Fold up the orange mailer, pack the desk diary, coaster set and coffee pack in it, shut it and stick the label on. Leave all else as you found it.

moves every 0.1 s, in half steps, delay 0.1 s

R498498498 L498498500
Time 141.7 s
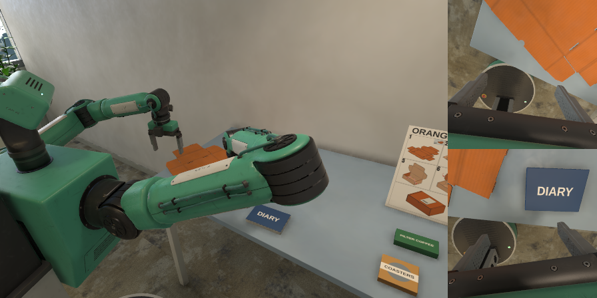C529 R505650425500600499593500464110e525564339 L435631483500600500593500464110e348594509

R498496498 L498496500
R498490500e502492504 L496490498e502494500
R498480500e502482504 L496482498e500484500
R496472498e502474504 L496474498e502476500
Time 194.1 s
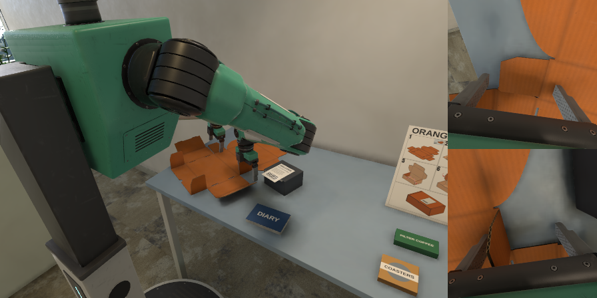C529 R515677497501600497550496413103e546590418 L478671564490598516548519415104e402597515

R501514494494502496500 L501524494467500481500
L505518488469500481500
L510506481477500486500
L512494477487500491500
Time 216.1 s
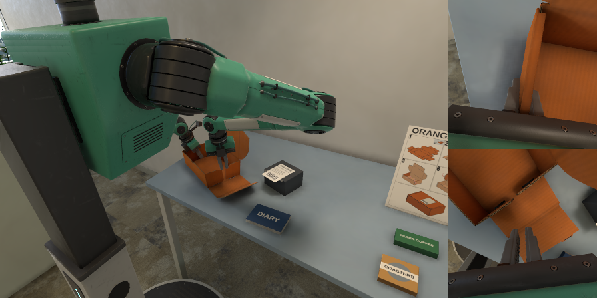C529 R490651475506599510600493507000e559573416 L459675543534592520551500414009e355611497

R527508462509552511500 L500518496
R527506462511552511500e522516432
R525506462511550511500
R525506464511550511500
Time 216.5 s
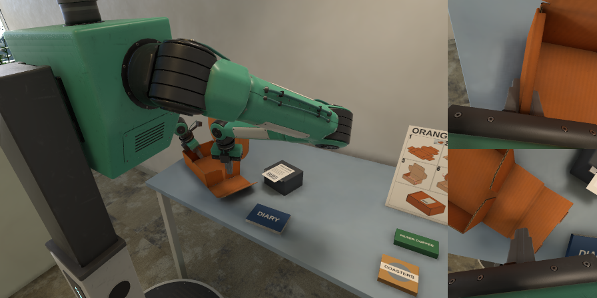C529 R496652467503599516595502468000e564577402 L459675543534592520551500414009e355611497

R525508464509552509500
R525508466509552509500
R525506468511550511500 L500518496
R523508468509550509500e505510438
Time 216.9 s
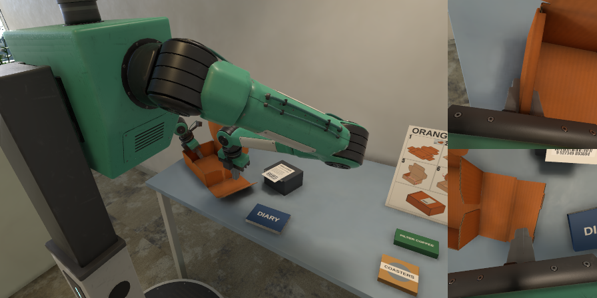C529 R502654459503598522574512434000e566582386 L459675543534592520551500414009e355611497

R523514468507544509500
R525524468507534507500
R522554472510518505500
R518582481514506503500e490518455
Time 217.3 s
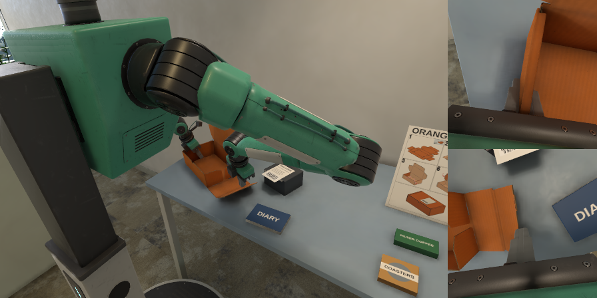C529 R507657453504596526552520417000e567584372 L459675543534592520550500414009e355611497

R502588502522500504500
R486576523528498504500
R482534529520498502500
R484492527510498499500
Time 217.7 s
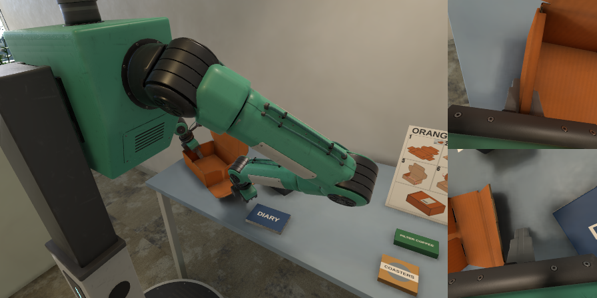C529 R507676453502591542549535421000e562590365 L460675543534592520550500413009e355611497

R484468527510498499500
R484460527512500501500
R481458531518500505500e502498502
R479458536521498508516
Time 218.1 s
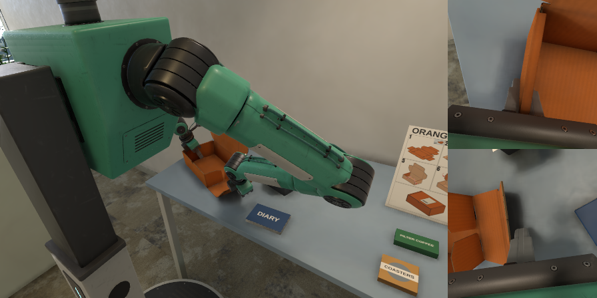C529 R504669459501587550549543424000e561592365 L460675543534592520550500413009e355611497

R479462538522496506500
R477466538522498506540
R474474544520498506526
R472480548516498503528
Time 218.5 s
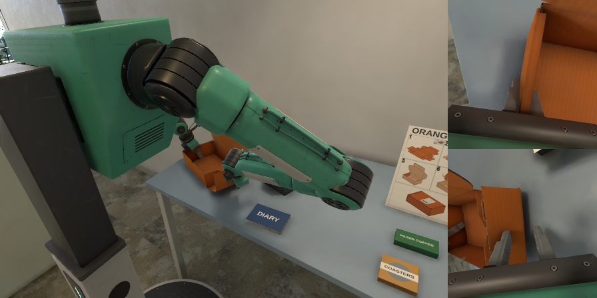C529 R500661468496578563548557433042e560593365 L460675543534592520550500413009e355611497

R472488552510500501500e483520537
R469494556506500499500e480522548
R467496563504500496500e473524562
R462496565499502494500e470524574
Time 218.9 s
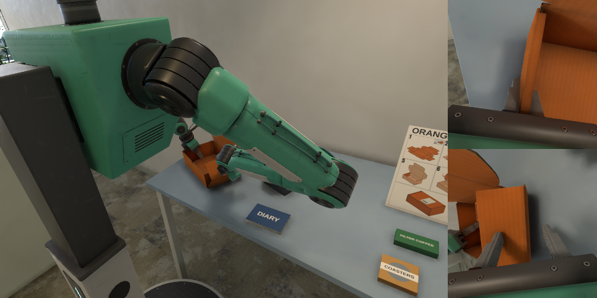C529 R494658478495573568548561437064e556598372 L460675543534592520550500413009e355610497

R465498563487504489500e466518591
R467502553477506484500e463510601
R479510532472508480500e462504593
R491522511468508477500e463504577
